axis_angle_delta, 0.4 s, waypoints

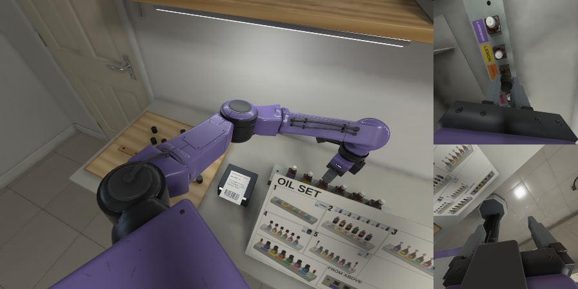R 310 -280 1242, 0 0 -100, 0 -100 0, 94. L 602 90 984, 0 0 -100, 100 4 0, 24. Base. Head 53 50. Camera 96 61 1539, 39 51 -77, 80 -60 0

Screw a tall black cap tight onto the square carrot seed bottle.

right position: 0.0 0.0 0.0
left position: -0.1 0.1 -1.3; rotation: 0.00 0.00 1.00 48.5; gripper: 1.4
base: 0.0 0.0 0.0
head: -0.1 0.0
